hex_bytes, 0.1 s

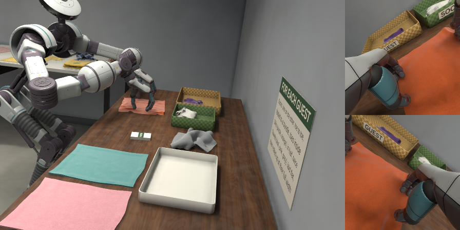R -123 572 1716, -1 100 0, 100 1 1, 50, tips 21 23 153, 30 93 154, 6 93 154. L -125 570 1935, -1 100 0, -100 -1 -2, 50, tips 21 -23 153, 30 -93 155, 6 -93 155. Base. Camera 1402, 3 33 94, 100 -9 0

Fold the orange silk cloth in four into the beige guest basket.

80080383480080080094A8008008008008008008008008008017FF837800800800945800800800800800800800800800800800800
